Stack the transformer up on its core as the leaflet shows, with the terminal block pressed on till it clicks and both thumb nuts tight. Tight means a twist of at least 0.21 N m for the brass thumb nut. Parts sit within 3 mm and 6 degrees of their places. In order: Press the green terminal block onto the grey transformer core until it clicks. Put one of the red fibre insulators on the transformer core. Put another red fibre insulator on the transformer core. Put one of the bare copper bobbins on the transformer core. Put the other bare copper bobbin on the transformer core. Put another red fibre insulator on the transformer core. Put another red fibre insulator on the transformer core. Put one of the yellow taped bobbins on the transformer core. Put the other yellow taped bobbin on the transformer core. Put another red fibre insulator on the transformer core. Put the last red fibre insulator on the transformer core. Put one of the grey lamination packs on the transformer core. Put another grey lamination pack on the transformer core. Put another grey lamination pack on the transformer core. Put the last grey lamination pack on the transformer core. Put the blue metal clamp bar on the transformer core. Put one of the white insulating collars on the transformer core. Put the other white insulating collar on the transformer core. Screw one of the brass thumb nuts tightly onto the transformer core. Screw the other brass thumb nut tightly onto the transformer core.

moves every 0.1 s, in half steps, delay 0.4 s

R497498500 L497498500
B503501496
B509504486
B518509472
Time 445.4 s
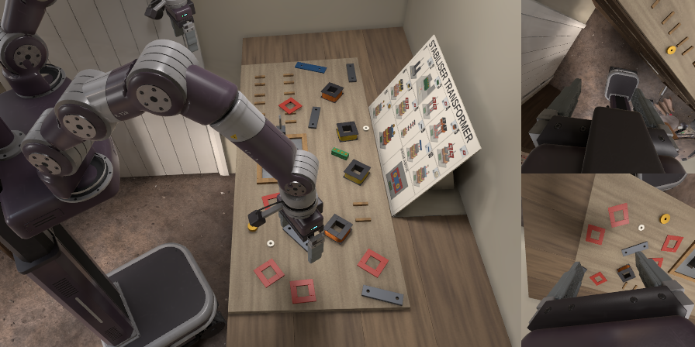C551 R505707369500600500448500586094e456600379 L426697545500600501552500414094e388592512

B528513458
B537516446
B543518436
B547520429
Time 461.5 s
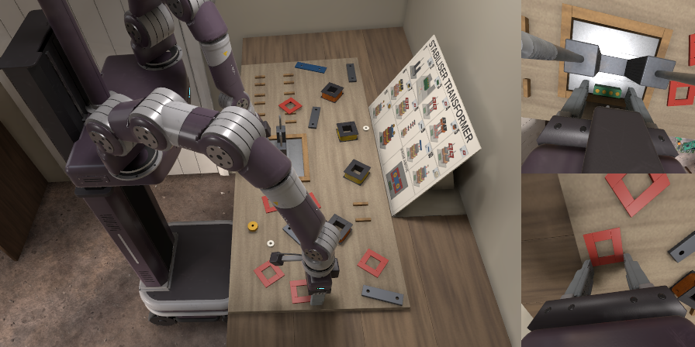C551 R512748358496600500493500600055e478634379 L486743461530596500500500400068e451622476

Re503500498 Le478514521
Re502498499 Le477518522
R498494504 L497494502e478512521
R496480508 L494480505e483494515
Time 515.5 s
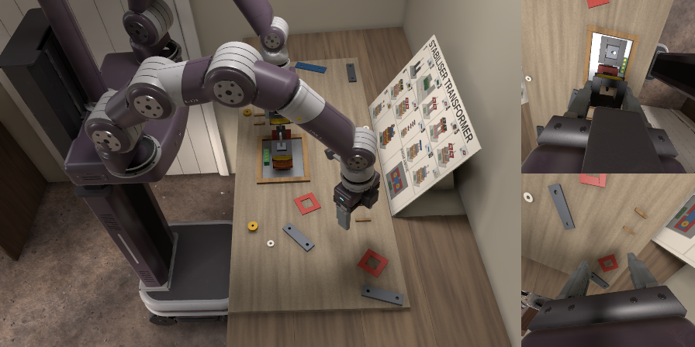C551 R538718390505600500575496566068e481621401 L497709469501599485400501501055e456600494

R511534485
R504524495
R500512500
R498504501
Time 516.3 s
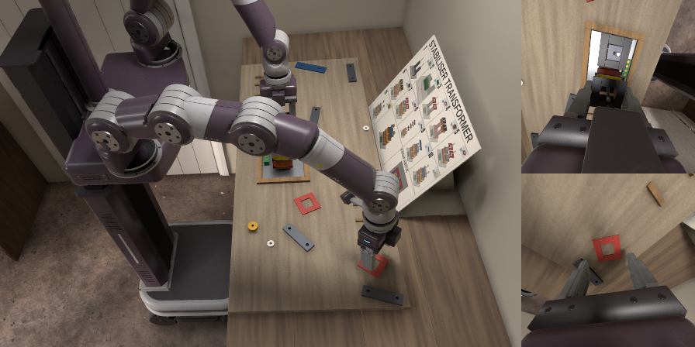C551 R549736373507600493562501578068e487643394 L497718469501599485400501501055e459604493

hold
hold
hold
R497496502
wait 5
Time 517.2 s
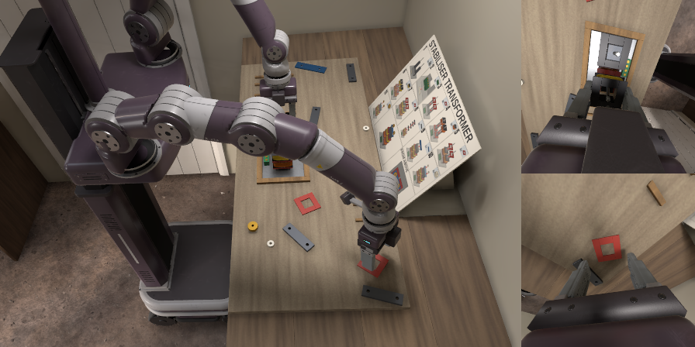C551 R549736373507599493562501578068e487643394 L497718469501599485400501501055e459604493

hold
R497508502 L497502502e494510499
R497522502500498500500 L497510502502498499500
R497534502 L497512502
R500534503 L498510501500500500500
R497534502 L497516502
R497526502 L497522502
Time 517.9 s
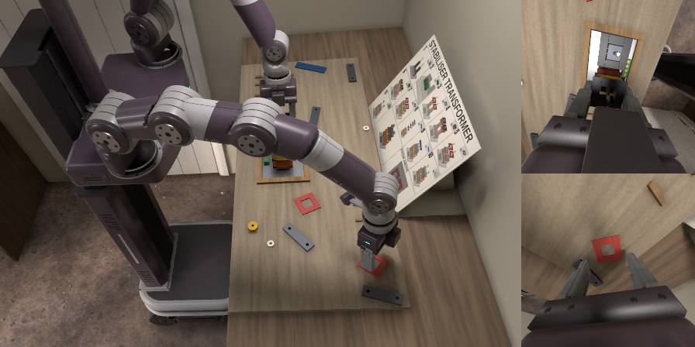C551 R549737373508599493562501578068e487644394 L497718469501599485400501501055e458605493

R498518501 L497524502
R497512502 L498524501
R498504501 L498518501
L497512502
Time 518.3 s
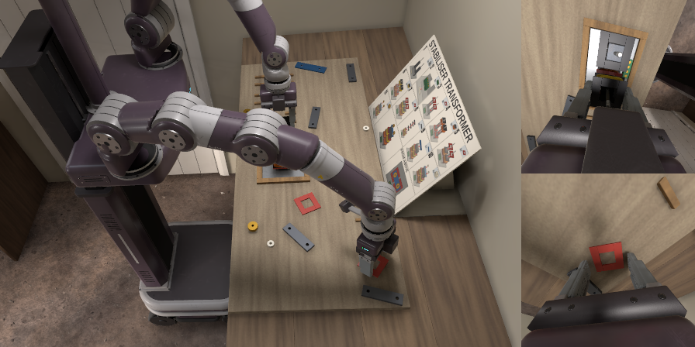C551 R549745374507600493562501579068e488650394 L497723469501599486400501500055e460608492

L497506502
hold
L498496501
hold
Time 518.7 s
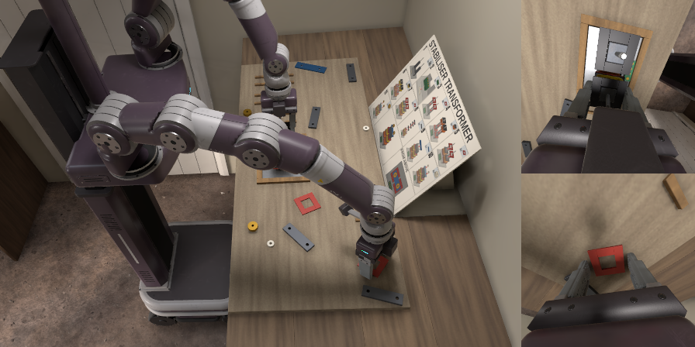C551 R549748374507600493562501579068e488653394 L497728469501599486400501500055e462611491

R497498502502500499460 L498498501500500500512
R497498502502500499460
R497496502500500500460
R497496502500500500490
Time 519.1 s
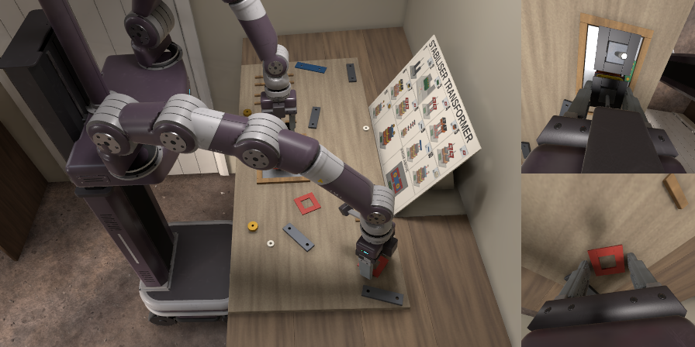C551 R549748374507600493562501579068e488653394 L497728469501599486400501500055e462612491

R497494502500500500490 L497496502
R494482505500500500490 L498480507
R489464513 L496462515
R476448532500504500500 L491446541503502500500
R461440556500510500500 L486438569507502500500
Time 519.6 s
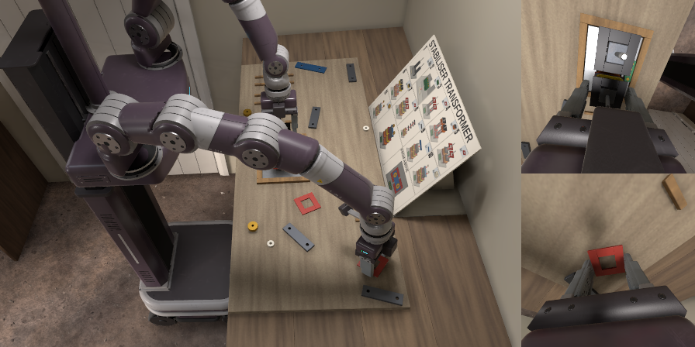C551 R549748374508600494562500579055e488653394 L497728469501599486400501500067e462612491

R450442574498520501500 L483446592510502500500
R443450581500528503500 L482462605510502500500
R441456582502530503500 L481480613511502502500
R443458584502530503500 L481492613511502502500
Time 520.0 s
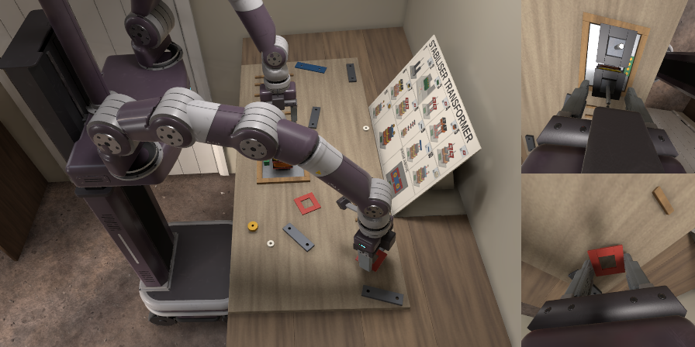C551 R547742376508599494562500578055e487644396 L497721473501599486400501500067e459607494

R441458585502532503500 L481496603510502500500
R440460584501532502500 L485496591510502500500
R440460584501532502500 L487496574
R440460584501532502500 L488496558507500500500
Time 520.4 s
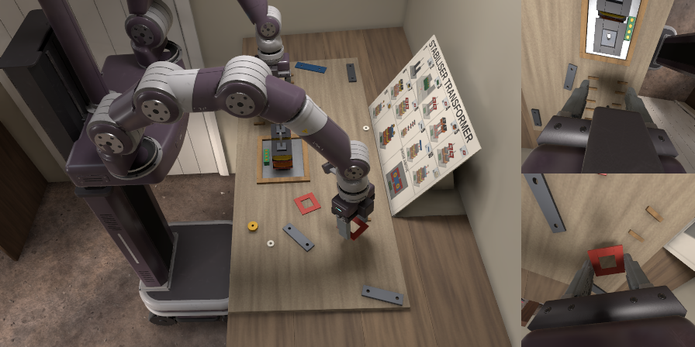C551 R536731393507599492575500566055e482626405 L493713494501600492400501502067e453599504

R441458585501532502500 L492496540506500501500
R440458584501532502500 L493498525
R441458582501530502500 L495498511
R441460582501530502500
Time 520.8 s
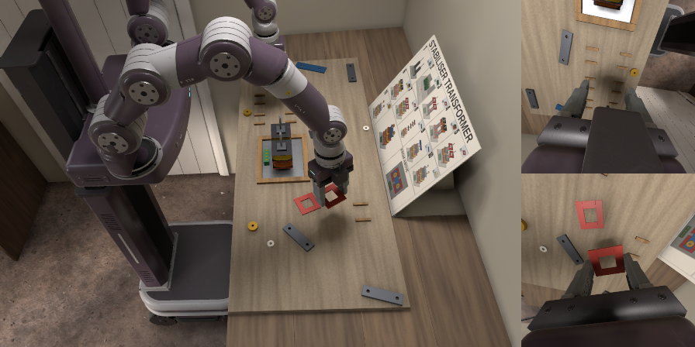C551 R525723410505599491588500547055e475613416 L491712513501600497400501503067e450598512

R441460582501532502500
R441462582501532502500
R443474581501526502500
R447494576501520502500
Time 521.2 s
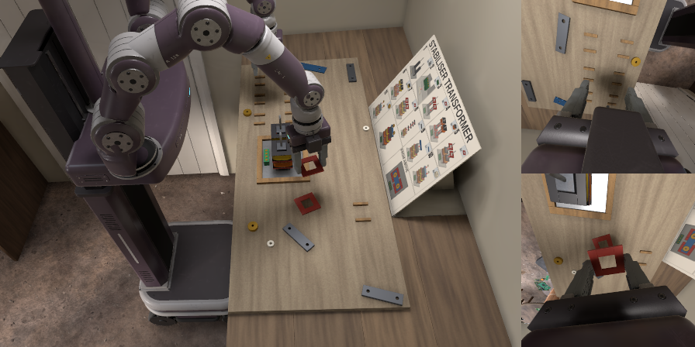C551 R513714428503599490597500526055e466604426 L490712519500600499400501503067e450597515

R463528552501514502500
R482554526
R494560509
R498550501
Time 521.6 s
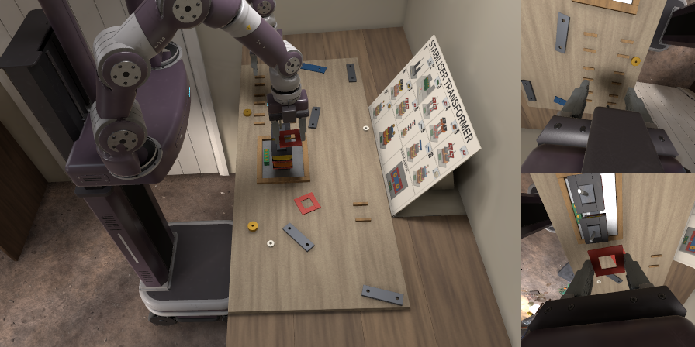C551 R501707446501599490600499505055e456598434 L490712519500600500400500503067e450597515

R497532500 L497498500
R496518498
R497508500
hold
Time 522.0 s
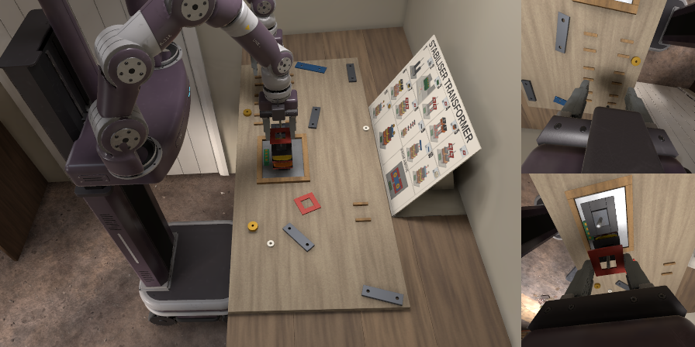C551 R496716453499599490600501499055e459603440 L490712520500600500400501503067e450597515

hold
hold
hold
hold
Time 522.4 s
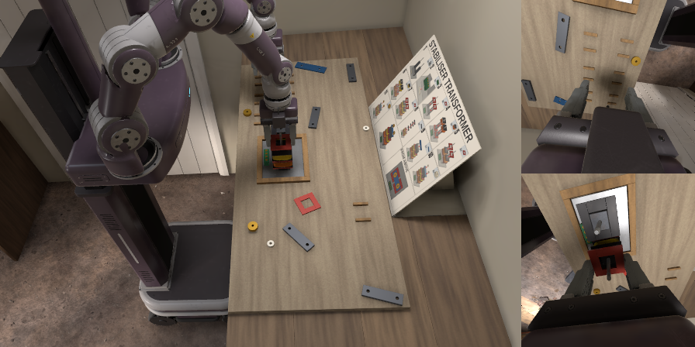C551 R496721453500600490600500499055e461606441 L490712520501600500400501503067e450597515

R498500497 L498498497
hold
hold
R499498498
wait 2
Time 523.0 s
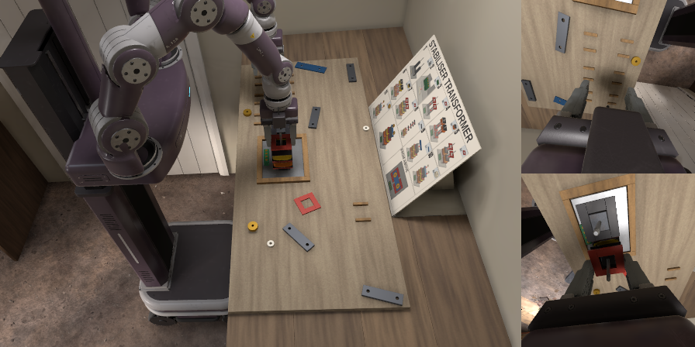C551 R496721453500600490600500499055e461606441 L490712520501600500400501503067e450597515

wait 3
R498504497500498500500
R498510497
R498512497500498500500
R498510497
R499510498
R499510498
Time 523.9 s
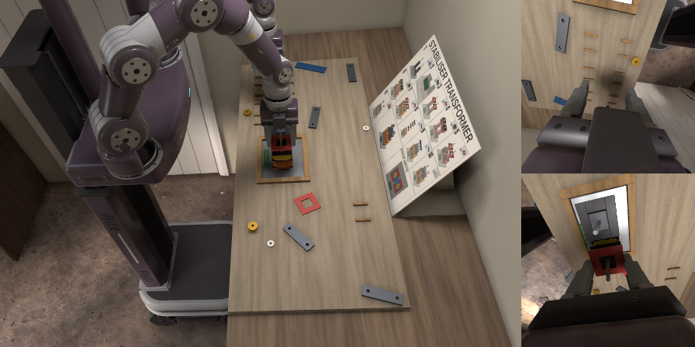C551 R497722453500600490600500500055e461607441 L490712519501600500400501503067e450597515

hold
hold
hold
R497498500500500500513
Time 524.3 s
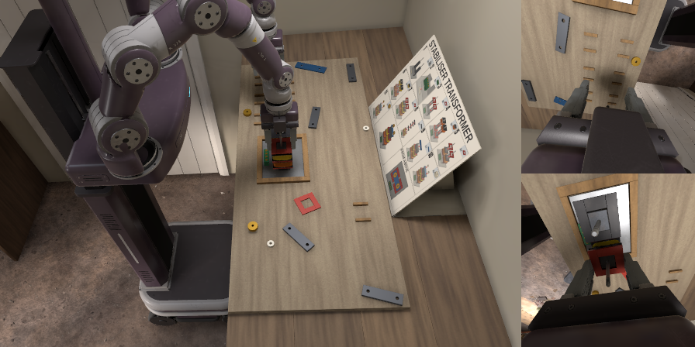C551 R497724452500599490600501500055e462608441 L490712519501600500400501503067e450597515

hold
hold
hold
R499494491
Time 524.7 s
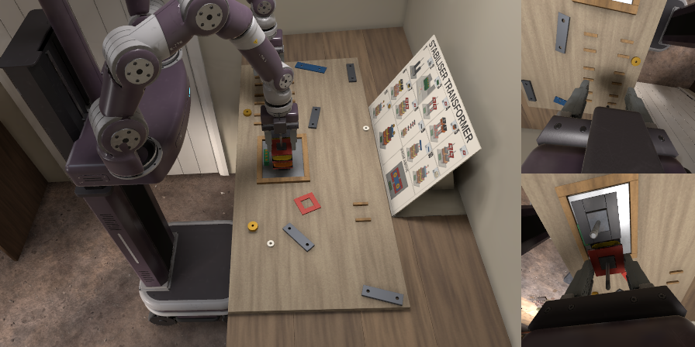C551 R497725452500600490600500500055e463609442 L490712519501600500400501503067e450597515

R500484480
R506478464502496499500
R516476444503488500500
R527486428504478502500
R538502423507472502500
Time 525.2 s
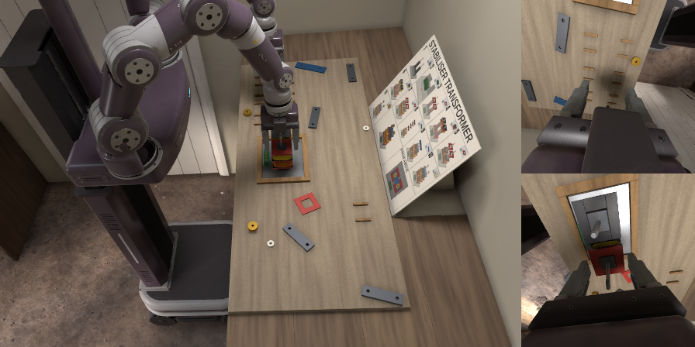C551 R497725452500599490600500500068e463609441 L490712519500600500400501503067e450597515

R542518425508468501500
R541532428508468501500
R536538437506470501500
R528540450504476499500
